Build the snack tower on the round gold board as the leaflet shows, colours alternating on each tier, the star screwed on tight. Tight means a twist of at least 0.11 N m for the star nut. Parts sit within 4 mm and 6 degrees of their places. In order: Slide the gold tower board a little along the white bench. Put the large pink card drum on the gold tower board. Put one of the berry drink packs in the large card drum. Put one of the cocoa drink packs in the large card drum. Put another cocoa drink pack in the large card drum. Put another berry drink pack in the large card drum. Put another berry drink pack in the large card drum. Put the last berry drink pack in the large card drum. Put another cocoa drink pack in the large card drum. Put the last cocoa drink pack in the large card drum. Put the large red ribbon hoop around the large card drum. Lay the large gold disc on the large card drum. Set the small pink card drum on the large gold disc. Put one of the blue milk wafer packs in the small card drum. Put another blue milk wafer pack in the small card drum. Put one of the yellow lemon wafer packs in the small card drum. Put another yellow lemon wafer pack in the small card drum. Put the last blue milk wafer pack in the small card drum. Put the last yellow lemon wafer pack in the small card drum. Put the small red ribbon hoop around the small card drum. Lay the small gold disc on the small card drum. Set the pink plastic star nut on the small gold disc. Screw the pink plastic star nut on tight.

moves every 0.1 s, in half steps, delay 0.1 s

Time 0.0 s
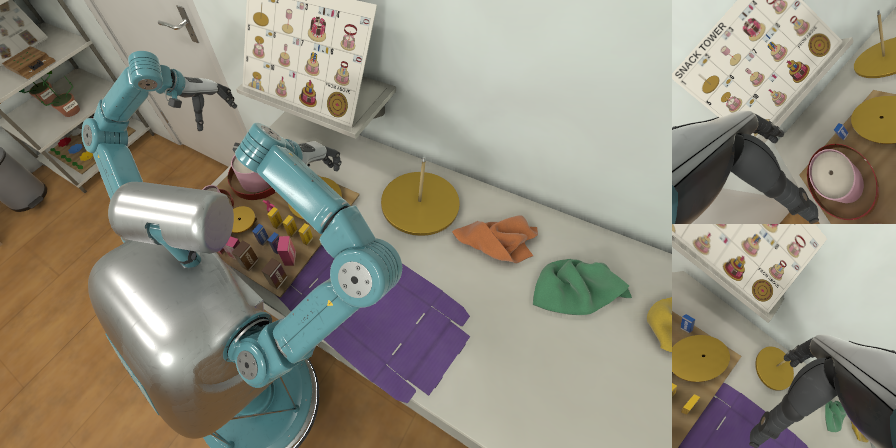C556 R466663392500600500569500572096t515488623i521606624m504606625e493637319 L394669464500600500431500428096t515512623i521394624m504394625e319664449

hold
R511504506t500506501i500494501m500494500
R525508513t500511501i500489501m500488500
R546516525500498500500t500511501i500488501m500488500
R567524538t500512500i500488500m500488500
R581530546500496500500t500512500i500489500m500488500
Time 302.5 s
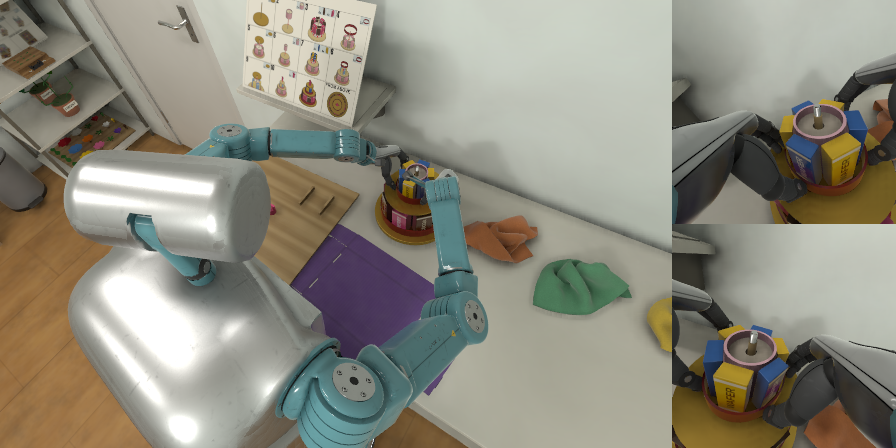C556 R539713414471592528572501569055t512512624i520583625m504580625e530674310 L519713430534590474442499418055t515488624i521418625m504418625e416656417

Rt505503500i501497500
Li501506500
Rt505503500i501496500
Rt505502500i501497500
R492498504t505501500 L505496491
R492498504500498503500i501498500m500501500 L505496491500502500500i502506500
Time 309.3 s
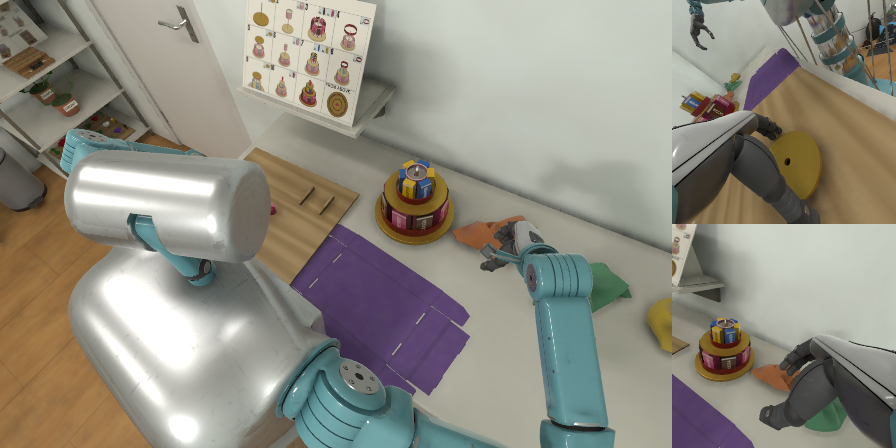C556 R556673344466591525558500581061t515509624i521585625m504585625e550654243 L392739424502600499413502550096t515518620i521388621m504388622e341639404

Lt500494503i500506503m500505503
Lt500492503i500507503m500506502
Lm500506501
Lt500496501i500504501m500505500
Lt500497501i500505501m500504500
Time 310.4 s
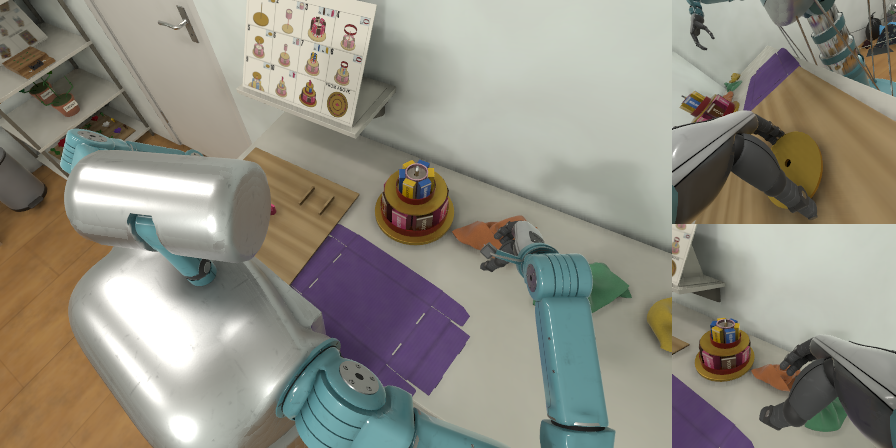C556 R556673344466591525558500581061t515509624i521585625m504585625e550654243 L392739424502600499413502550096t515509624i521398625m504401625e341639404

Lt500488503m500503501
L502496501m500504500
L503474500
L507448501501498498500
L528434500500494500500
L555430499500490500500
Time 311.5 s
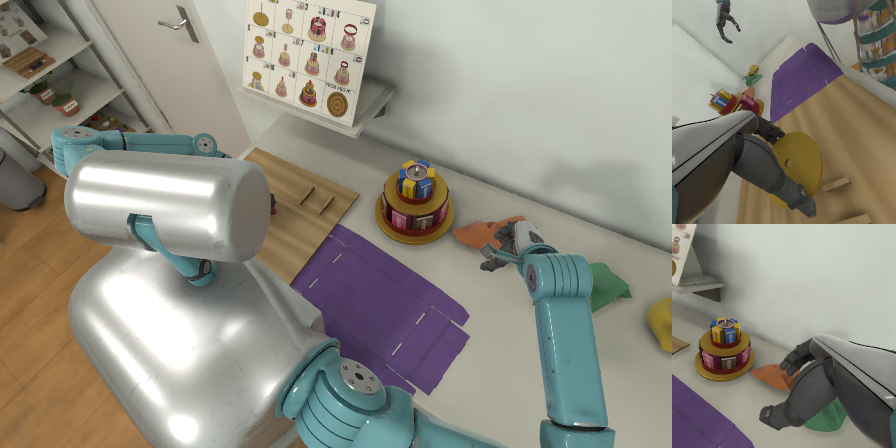C556 R556673344466591525558500581061t515509624i521585625m504585625e550654243 L413720424502600500406502535093t515508624i522399626m504401625e340635403

L606466497500478500500e543514536
L606468497500478500500
L605466499501478498500
L603468497498478499500
L603466497498478499500
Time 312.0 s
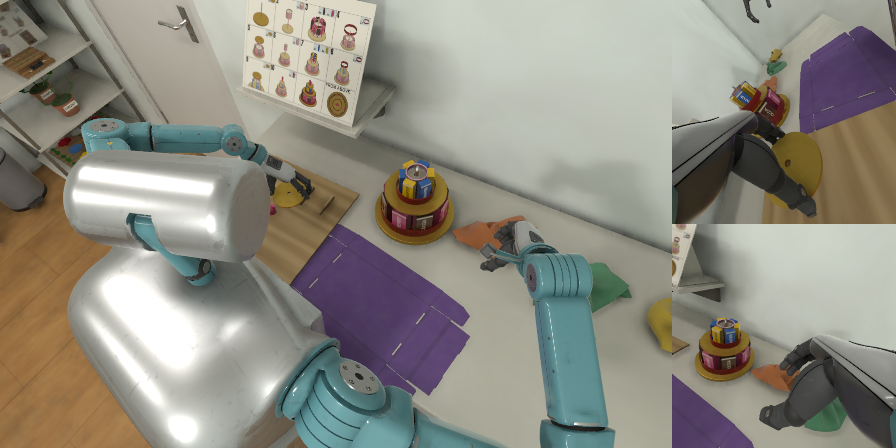C556 R556673344466591525558500581061t515509624i521585625m504585625e550654243 L441711423501600501401501516093t515507624i522398626m504401625e352639413

L603466497500478500500
L603466497501478498500e583502532
L605466499501476498500e591498528
L605466499500476500500
L605466496500478500500
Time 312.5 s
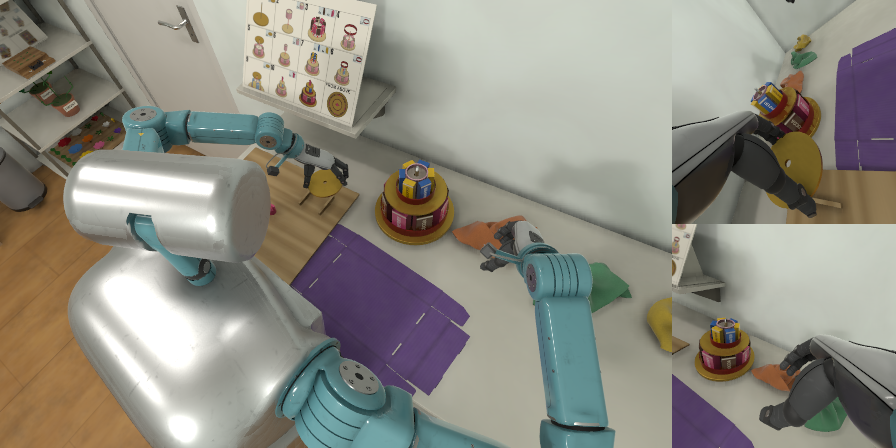C556 R556673344466591525558500581061t515509624i521585625m504585625e550654243 L469702423502600501400502496093t515507624i522398626m504401625e374641422

R500500500 L605468496501478498500
L605468499501478498500
L605466499500478500500
L603466497500478500500e605484489
L603466497501478498500e605482480
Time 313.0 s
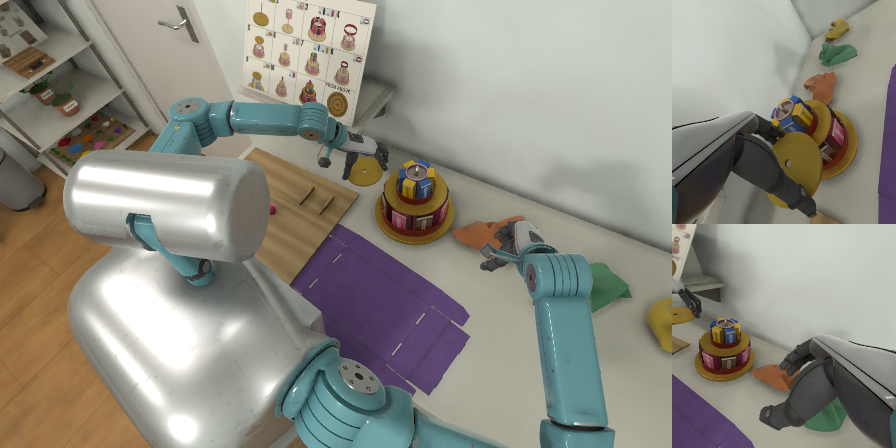C556 R556673344466591525558500581061t515509624i521585625m504585625e550654243 L498693423501600501403501476093t515507624i522398626m504401625e401641424

L603466497501478498500e604480472
L602470499501478498500
L589488499501480498500i498506501
L571506499501484498500
L541524500
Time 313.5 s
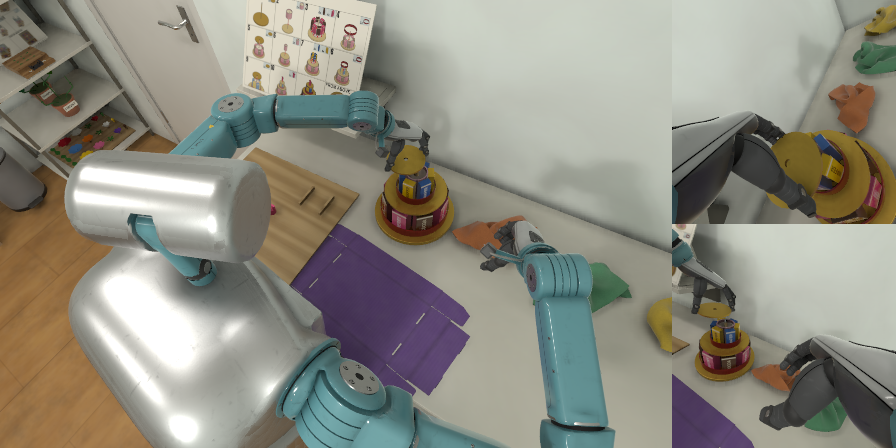C556 R556673344466591525558500581061t515509624i521585625m504585625e550654244 L524686422501600501410501457093t515507624i522398625m504401625e429637416

L514532501
L500524503
L499510502500500500500
L500502500
hold
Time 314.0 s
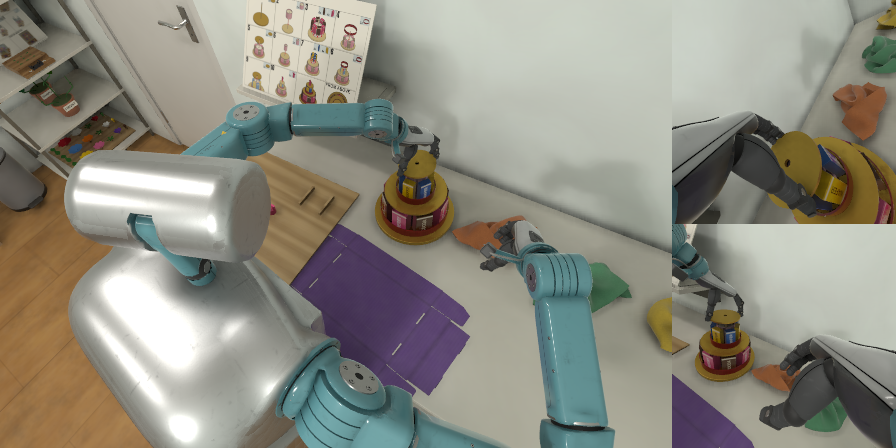C556 R556673344466591525558500581061t515509624i521585625m504585625e550654243 L530691422501600501411502454093t515507625i521398625m504401625e434639412

hold
hold
hold
L501504498503500505500t499490502m501504501
L503510497506500508500
L504514495505500507500
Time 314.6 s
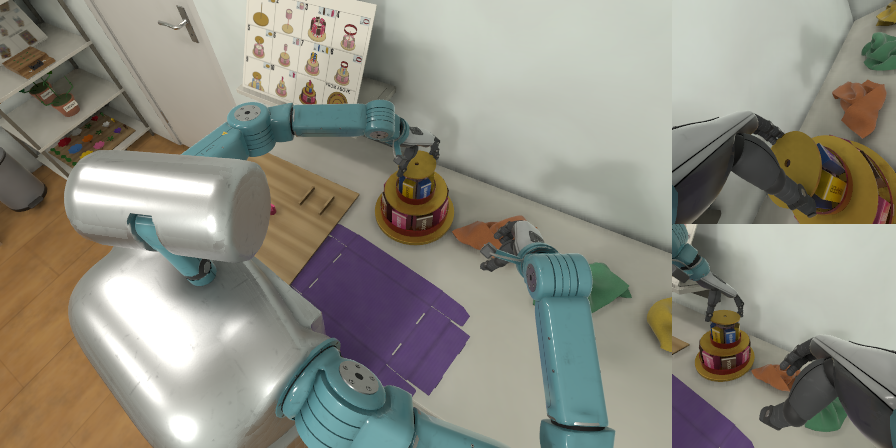C556 R556673344466591525558500581061t515509624i521585625m504585625e550654243 L530691422499600503411500454093t515507625i521398625m504401625e435639411

L501514498
L500516500
L500514500
L500510500
hold
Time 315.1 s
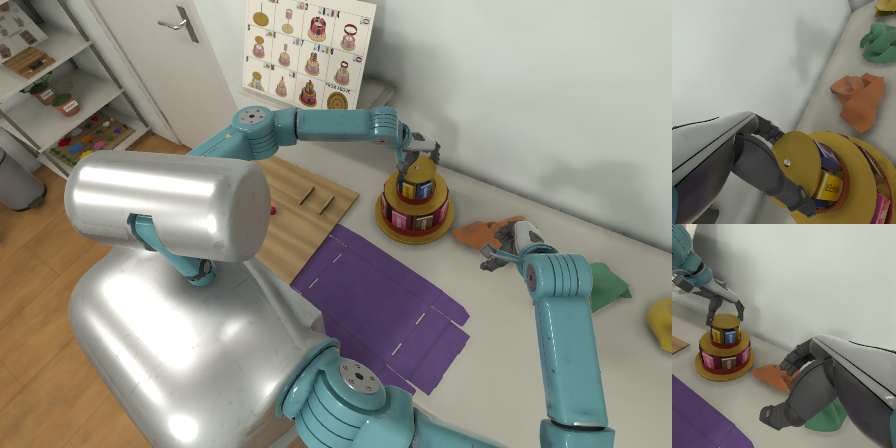C556 R556673344466591525558500581061t515509624i521585625m504585625e550654243 L530695422497600504411499454093t515507624i521398625m504401626e437641410

hold
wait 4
L501500498504500501500
L503502497509500502500
hold
L500504500
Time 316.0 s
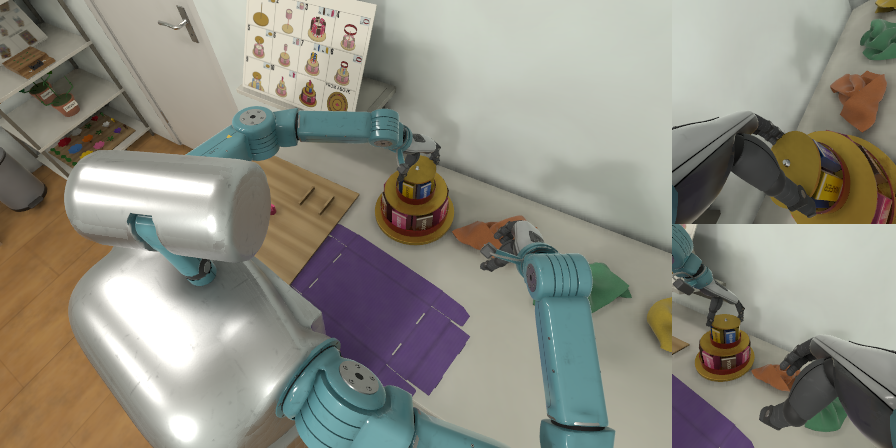C556 R556673344466591525558500581061t515509624i521585625m504585625e550654243 L530696421496600507411500454093t515507624i521398625m504401626e438641409

Li500507502
L499504502
hold
L500502500
hold
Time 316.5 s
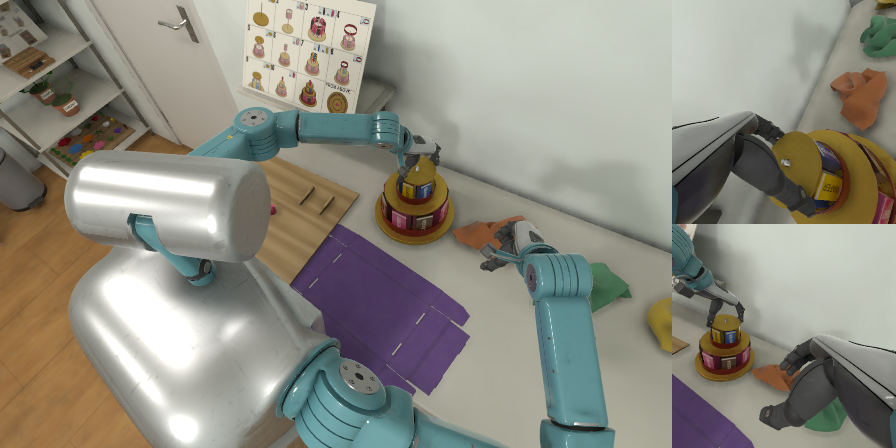C556 R556673344466591525558500581061t515509624i521585625m504585625e550654243 L530697421496600508411500454093t514507624i521398625m504401626e438641409

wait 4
L500498500497500497500
L499496502494500495500
L499500502
L500504500
L501506498
